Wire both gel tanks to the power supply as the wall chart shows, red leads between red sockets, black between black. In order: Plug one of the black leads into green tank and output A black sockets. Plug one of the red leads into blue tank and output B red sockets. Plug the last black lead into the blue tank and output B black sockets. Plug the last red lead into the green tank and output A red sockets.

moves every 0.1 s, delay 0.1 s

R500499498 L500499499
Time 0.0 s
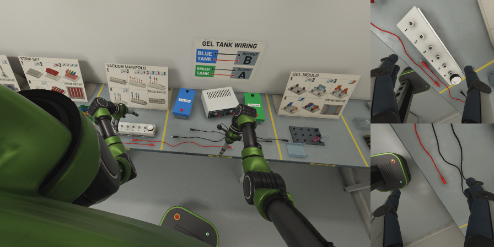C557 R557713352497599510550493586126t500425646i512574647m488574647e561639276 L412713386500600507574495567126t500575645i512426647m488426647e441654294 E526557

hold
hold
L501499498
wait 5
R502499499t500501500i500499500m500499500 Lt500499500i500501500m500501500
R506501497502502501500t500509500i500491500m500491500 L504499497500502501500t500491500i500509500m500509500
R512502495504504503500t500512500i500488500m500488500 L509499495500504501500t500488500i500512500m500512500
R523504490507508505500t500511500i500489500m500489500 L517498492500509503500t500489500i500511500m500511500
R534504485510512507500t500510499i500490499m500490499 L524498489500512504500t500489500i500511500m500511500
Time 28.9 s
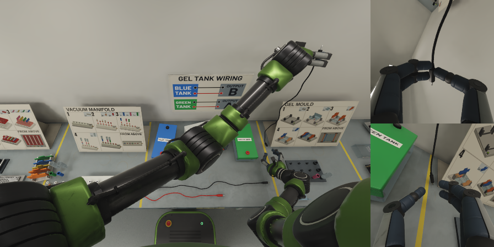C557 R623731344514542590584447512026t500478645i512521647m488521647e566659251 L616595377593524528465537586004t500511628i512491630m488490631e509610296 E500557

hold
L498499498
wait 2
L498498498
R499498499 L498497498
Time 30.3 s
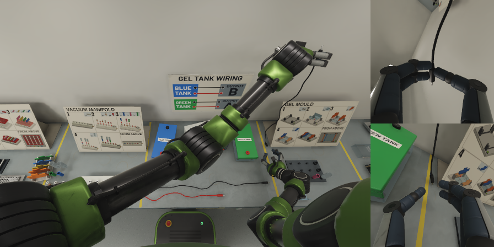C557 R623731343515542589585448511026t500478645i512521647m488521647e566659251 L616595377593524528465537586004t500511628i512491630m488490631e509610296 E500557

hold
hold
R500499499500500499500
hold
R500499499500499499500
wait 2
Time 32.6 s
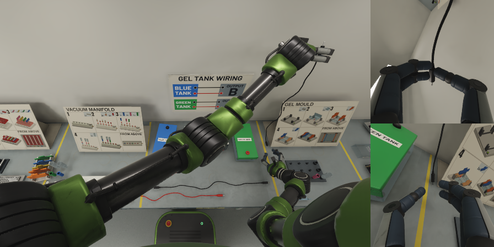C557 R623731343514542589584447512026t500478645i512521647m488521647e566659251 L620595382593524528465537586004t500511628i512491630m488490631e511603298 E500557

hold
hold
hold
hold
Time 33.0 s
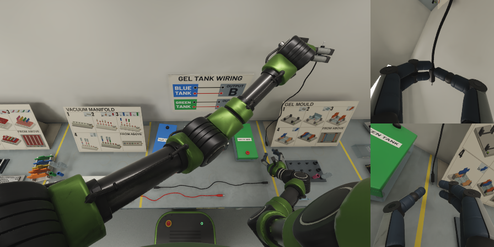C557 R623731343514542589584447512026t500478645i512521647m488521647e566659251 L620595382593524528465537586004t500511628i512491630m488490631e511603298 E500557

hold
hold
hold
R499501503502502500500
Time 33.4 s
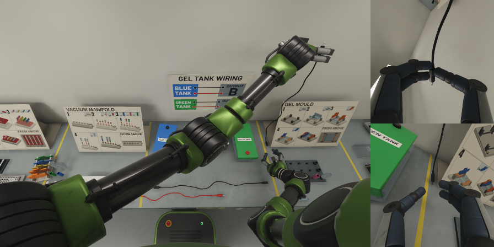C557 R623731343514542589584447512026t500478645i512521647m488521647e566659251 L620595382593524528465537586004t500511628i512491630m488490631e511603298 E500557

R499503508503505500500
R499507516506509501500
R499511522507512502500
R500514527506512503500
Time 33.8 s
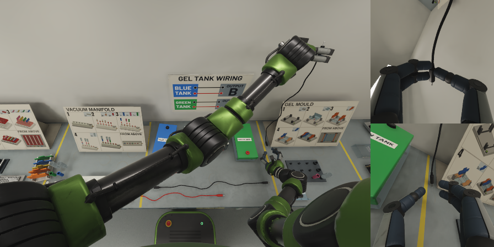C557 R623733348521538590585447502026t500478645i512521647m488521647e567658253 L620595382593524528464537586004t500511628i512491630m488490631e511603298 E500557

R502515530505511503500
R504513531
R506512530
R506509524
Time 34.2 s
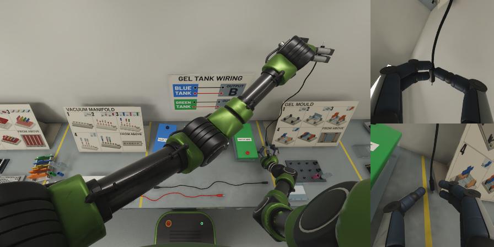C557 R625738358528534589586450492026t500478645i512521647m488521647e574656261 L620595382593524528464537586004t500511628i512491630m488490631e511603298 E500557

R505506517
R502502509 L498499498
hold
hold
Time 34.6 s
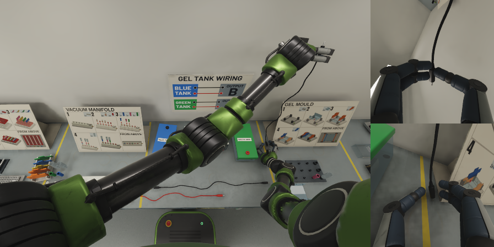C557 R626740363528535589586450492026t500478645i512521647m488521647e579654266 L620595382593524528464537586004t500511628i512491630m488490631e511603298 E500557

R499498499
hold
hold
R499500500497501499500t500503500i500496500m500496500
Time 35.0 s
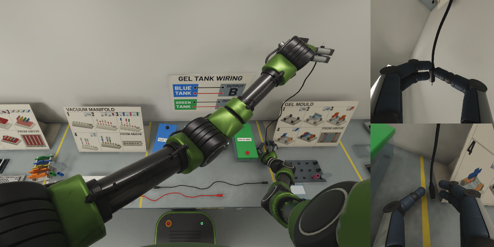C557 R626740363528535589586450492026t500478645i512521647m488521647e579653267 L620595382593524528465537586004t500511628i512491630m488490631e511603298 E500557

R498500499495502498500t500504500i500495500m500495500
R498499499495502498500t500504500i500495500m500495500
Rt500504500i500495500m500495500
Rt500504500i500495500m500495500
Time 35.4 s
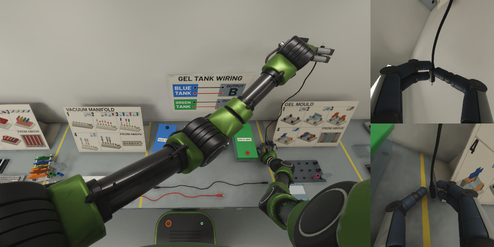C557 R626740363531538587585448493017t500482645i512516647m488516647e576654265 L620595382593524528465537586004t500511628i512491630m488490631e511603298 E500557

Rt500504500i500495500m500495500
Rt500504500i500495500m500495500
Rt500504501i500495500m500495500
Rt500499501i500494500m500499500
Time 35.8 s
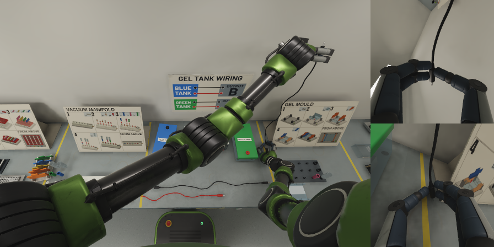C557 R626740363531539587585448493009t500485646i512511647m488512647e576654265 L620595382593524528464537586004t500511628i512491630m488490631e511603298 E500557

Rt500506497i500495497m500494497
Rt500513493i500491495m500490495
Rt500519490i500488493m500486493
Rt500517492
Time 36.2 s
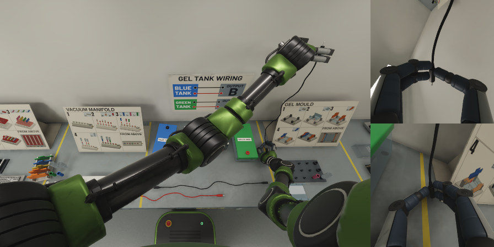C557 R626740363531538587585448493006t500487644i512510646m488511646e576654265 L620595382593524528465537586004t500511628i512491630m488490631e511603298 E500557

Ri500486494m500486494
Rt500515493
hold
hold
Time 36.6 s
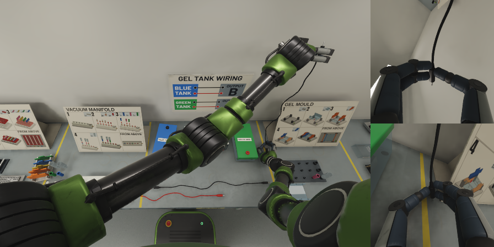C557 R626740363531538587585448493005t500488644i512510646m488511646e576654265 L620595382593524528465537586004t500511628i512491630m488490631e511603298 E500557

hold
hold
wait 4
R498495499 L492499503499500500500
R497489500 L484499508498498501500
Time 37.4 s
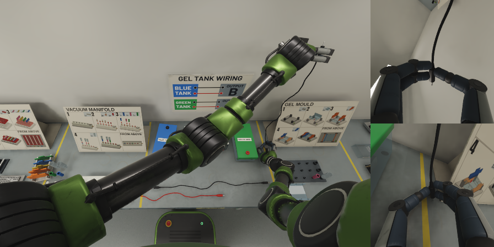C557 R626740363531539587585448493005t500488644i512510646m488511646e576655265 L620595382593524528465537586004t500511628i512491630m488490631e511603298 E500557

R495481501 L470500516497496502500
R493475503502500501500t500510496i500490496m500490496 L458500521496494503500
R490471504504501503500 L446500523495493504500
R488470506506501506500 L439500523494493504500
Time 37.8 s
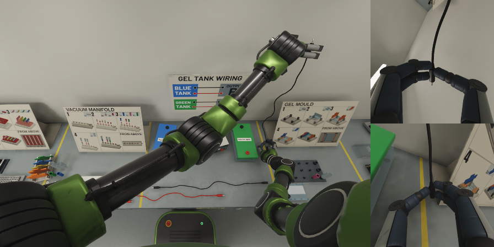C557 R624733364531538587586449492006t500487644i512510646m488511646e571656261 L608595388590528532459540582004t500511628i512491630m488490631e506606301 E500557

R485471508508501508500 L436499519494493503500
R484473510510500509500 L434499515494493503500
R481475511511500510500 L434498511494493503500
R480476512511500510500 L432498507494492503500
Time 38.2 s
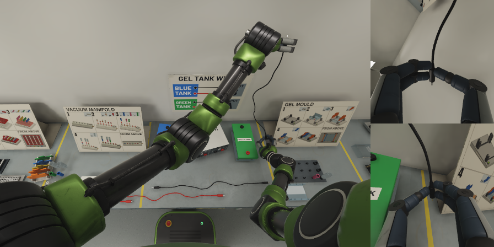C557 R620725367528532590590459487006t500487644i512510646m488511646e569657258 L588595394587533537451544575004t500511628i512491630m488490631e499613304 E500557

R477477513511500510500 L432497504494492503500
R475478514510500511500 L431497502494493503500
R472481516510500511500 L431497501494493502500
R470484518509500511500 L431497501494493502500
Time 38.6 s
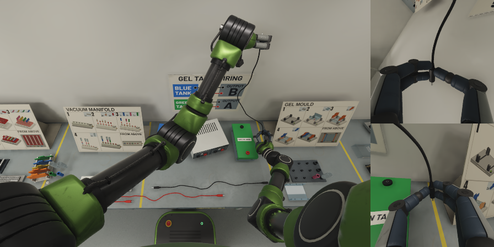C557 R612718372525525594594472483006t500487644i512510646m488511646e566658257 L566595396582539542443547568004t500511628i512491630m488490631e490619306 E500557

R467487521508499511500 L431498500494492502500
R465490521506499511500 L432499499494492502500
R464491521506499511500 L433501498494492502500
R464493520505499511500 L434505497494491502500
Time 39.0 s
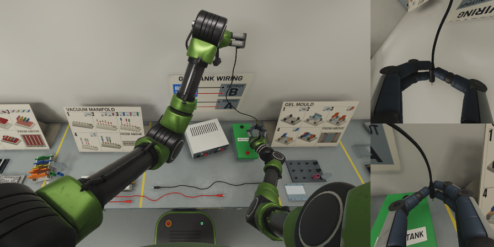C557 R601714379521521595597485481006t500487644i512510646m488511646e565658259 L544595396577543546437550559004t500511628i512491630m488490631e482624307 E500557

R466495518505499510500 L436512496494491502500
R470497515505499509500 L440520495494490501500
R477502510504500507500 L447529495495490501500
R484506506503500505500 L455535495495491501500
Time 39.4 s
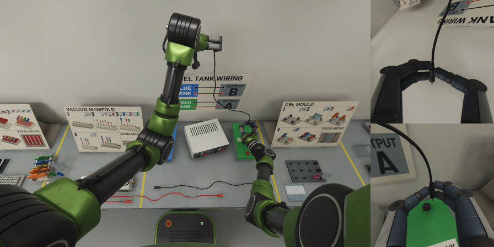C557 R592713385519518597598497482006t500487644i512510646m488511646e565657262 L524601396571547552430553548004t500511628i512491630m488490631e473630306 E500557

R491508503502500503500 L466533495496492501500
R495508500 L476526496497494501500
R498505500 L487515497
hold
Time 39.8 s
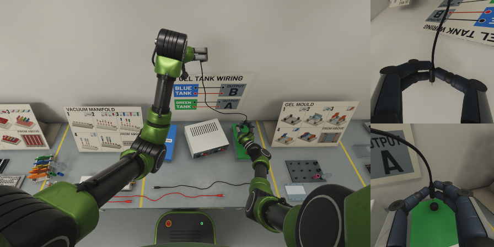C557 R589716386518517597598500481006t500487644i512510646m488511646e566657265 L515610395567550555426554541004t500511628i512491630m488490631e469635301 E500557

R500500499 L497502498
hold
hold
hold
hold
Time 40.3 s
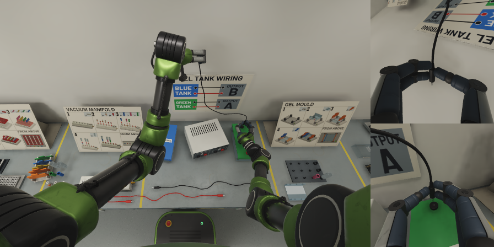C557 R590716386518517597598500482006t500487644i512510646m488511646e566656265 L514611395567550555426553541004t500511628i512491630m488490631e468636301 E500557

R499503499
R499507499500500499500
R500510500 L499499499
R500511500500499498500
R500509500
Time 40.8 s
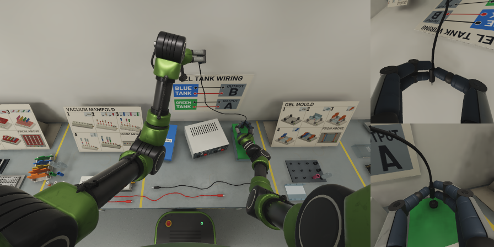C557 R590719386518517597598499482006t500487644i512510646m488511646e567655268 L514611395567550555426553541004t500511628i512491630m488490631e468636301 E500557

R499508499
R499505499
R499504499t500509497
Rt500510496i500488495m500489495
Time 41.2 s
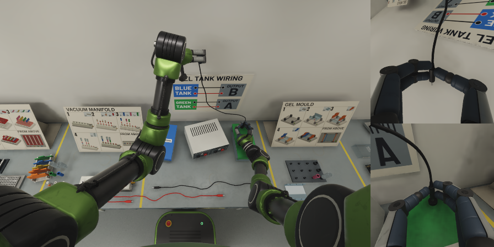C557 R590722386518516597598498482006t500487644i512510646m488511646e569654271 L514611395567550555426553541004t500511628i512491630m488490631e468636301 E500557

Rt500512495i500487494m500488495
Rt500514494i500486494m500487494
Rt500515493i500486493m500486494
hold
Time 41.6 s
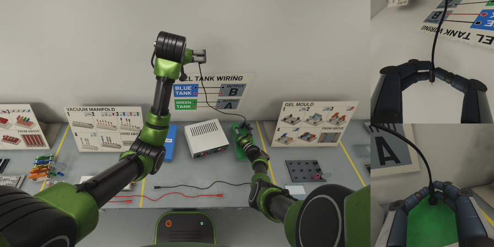C557 R590722386518516597598498482006t500487644i512510646m488510646e569654272 L514611395567550555426553541004t500511628i512491630m488490631e468636301 E500557

hold
hold
hold
R499504498
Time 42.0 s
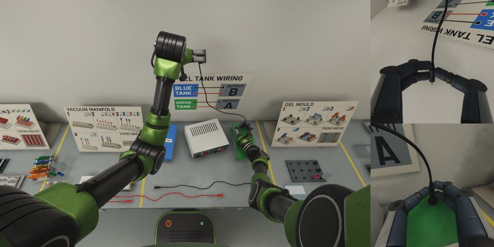C557 R590722386518516597598498482006t500487644i512510646m488510646e569654272 L514611395567550555426553541004t500511628i512491630m488490631e468636301 E500557

R499506499t500523488i500479489m500479490
R499508499t500530481i500473484m500473485
R499508499t500531481i500472484
R498510498m500473485
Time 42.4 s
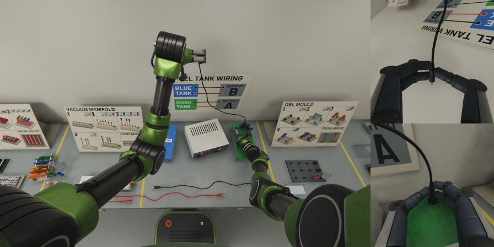C557 R590723387518516597598498482004t500488643i512510646m488510646e571653274 L514611395567550555426553541004t500511628i512491630m488490631e468636302 E500557

R498511498
hold
Rt500531480i500473485
R499507498
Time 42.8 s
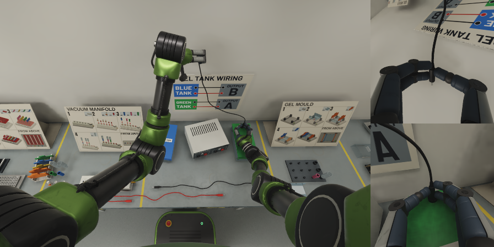C557 R590724387518515597598498482004t500489643i512510646m488510646e572652278 L515611395567550555426553541004t500511628i512491630m488490631e469636302 E500557

hold
hold
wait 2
R499504498
R499501498
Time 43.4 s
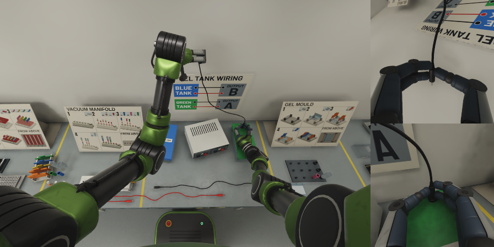C557 R590724387518515597598498482004t500489643i512510646m488510646e572652277 L515611395567550555426553541004t500511628i512491630m488490631e469636302 E500557

R499499499
R499498499
R499498499499500501500
hold
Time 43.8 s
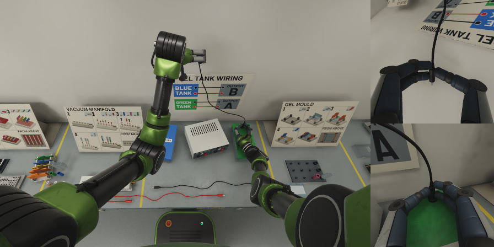C557 R590724387518516597598498482004t500489643i512510646m488510646e570653274 L514611395567550555426553541004t500511628i512491630m488490631e468636301 E500557

hold
R499498499
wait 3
R499499499t500517492i500486494m500485494
R499500499t500501500i500499500m500499500
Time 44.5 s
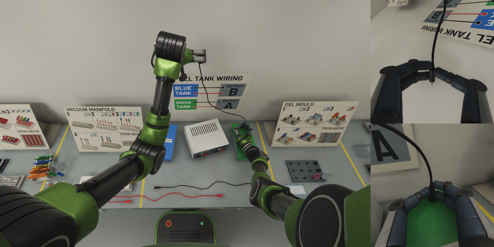C557 R590724386518517597598498482005t500488643i512510646m488510646e570653273 L514611395567550555426553541004t500511628i512491630m488490631e468636301 E500557

Rt500499500i500501500m500501500
R499500498t500498500i500502500m500502500
R498500494t500497499i500503499m500503499
R498498487t500493500i500509499m500509499 L499501498
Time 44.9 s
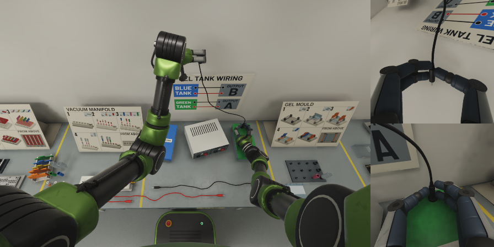C557 R590724386518517597598498482011t500485644i512513647m488513647e570653274 L514611395567550555426553541004t500511628i512491630m488490631e468636301 E500557

R498492475t500491501i500510500m500510500 L500505494499500500500
R498482465t500495501i500507500 L502513487497501501500
R501467461t500498502i500502501m500503501 L504526477495502501500
R503454464 L505539468492504502500
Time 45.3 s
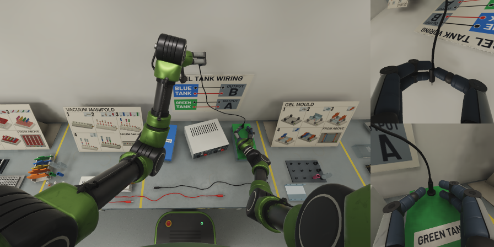C557 R589720377517518597598499483026t500478645i512522646m488522647e564658258 L515615392567552553426554540004t500511628i512491630m488490631e468638298 E500557

R505444472500499499500t500500501m500499500 L505550462489505501500
R503439480500498499500 L505556461486506501500
R493443488500495498500t500499500 L503560461483507500500
R482451494500491498500 L502561461481507499500
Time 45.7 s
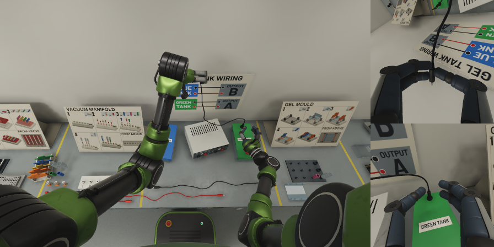C557 R591702370516518597599498485026t500478646i512521647m488522647e556660245 L517632380569560541428558536004t500511628i512491630m488490631e466645290 E500557

R466463500498485497500 L500560460480507497500
R455473504497480497500 L499560458479507496500
R447482505495478497500 L499559457478506494500
R443488506493477498500 L499558457476506494500
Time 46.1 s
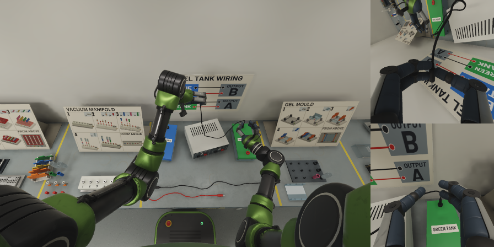C557 R578692370498521598600494504027t500477646i512521647m488521647e555659243 L518652366574564521433569527004t500511628i512491630m488490631e461650281 E500557

R441493505491477499500 L500556457476504493500
R440496506490478499500 L501555457475503493500
R439500505488479499500 L503555456476501493500
R439502505487479499500 L504556456476499494500
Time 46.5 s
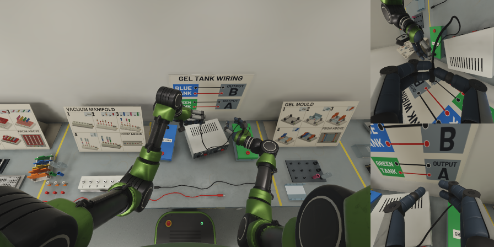C557 R558691372475532591596495528027t500477646i512521647m488521647e557659247 L519671352579561501439579509004t500511628i512491630m488490631e457654274 E500557

R439503503486480499500 L506557456477497496500
R439503503485480498500 L507558456478495498500
R437503502485481497500 L509559457482493502500
R437503502485481495500 L510560459485491505500
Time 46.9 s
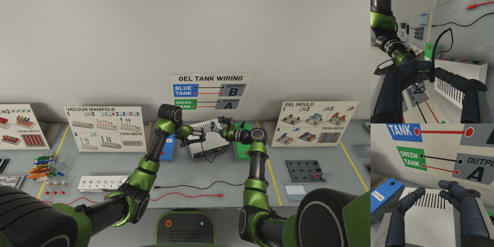C557 R537692373457546577587499549027t500477646i512521647m488521647e558659255 L521690338582557490442580486004t500511628i512491630m488490631e454656266 E500557

R436502501485482493500 L511561462490491509500
R436500500486482492500 L511561463494491512500
R438499500488483490500 L509561466499491515500
R443501500490485490500 L508559469505492517500
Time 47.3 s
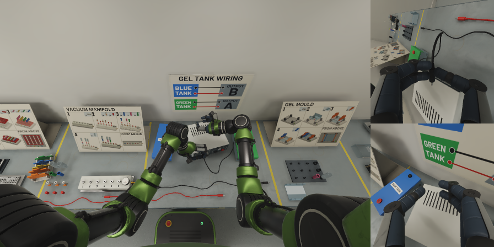C557 R517694373448561559576501565027t500477646i512521647m488521647e556657265 L525710326575565493435571473004t500511628i512491630m488490631e454658258 E500557

R456508499493488491500 L507553473510494518500
R470515499495492494500 L506547478514496517500
R485524498 L504542487516497515500
R494529499 L502540496516498513500
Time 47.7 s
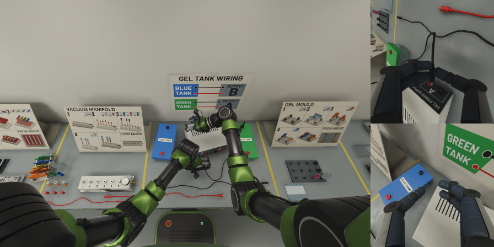C557 R505698373447570549568500573027t500477646i512521647m488521647e554655273 L527727319561579506424561477004t500511628i512491630m488490631e453659253 E500557

R499533499 L498537508512499509500
R500534499 L496534518
R500534499 L493525523504500503500
R500533499 L493515523
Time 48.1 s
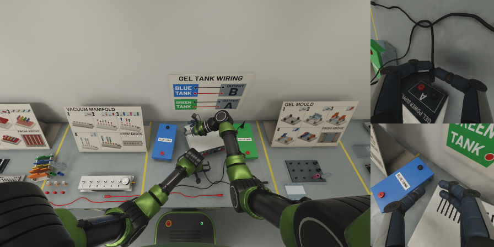C557 R504709373447570548568500574027t500477646i512521647m488521647e553654275 L526739324555582515420557482004t500511628i512491630m488490631e456658255 E500557

R499530499 L494507516501500501500
R500526498 L496502510
R500521498
R500516497
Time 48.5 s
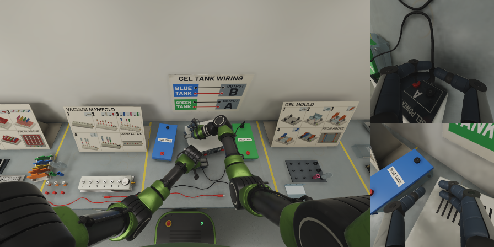C557 R504718373447570548568500574027t500477646i512521647m488521646e553653277 L524741328554583516419556483004t500511628i512491630m488490631e457658258 E500557

R500511498
R499512497
hold
Rm500502503
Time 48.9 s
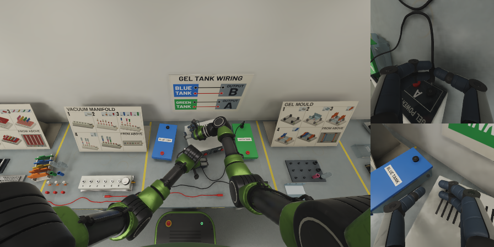C557 R504719375447569550568498573026t500477646i512521647m488519644e553653279 L524741329554583516419556483004t500511628i512491630m488490631e458658259 E500557

Rm500503503
R499511495m500504504 L500499500
Rm500505504
hold
Rm500506505
Rm500507505
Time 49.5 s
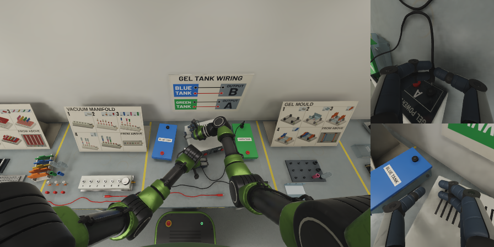C557 R504719375448569550568498573025t500477646i512521647m488519645e553653279 L525741329554583516419556483004t500511628i512491630m488490631e458658260 E500557

hold
Rm500508505 L500500501
L501500502
Rm500509505
hold
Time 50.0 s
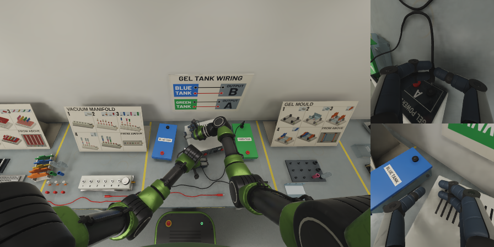C557 R505719375448569550568498573025t500477646i512521647m488519646e553653279 L525741329554583516419556483004t500511628i512491630m488490631e458657260 E500557

Rm500510505
hold
Rm500511505
Rm500511504
Rm500512504 L499501503
L498501507
Rm500512504 L498501511
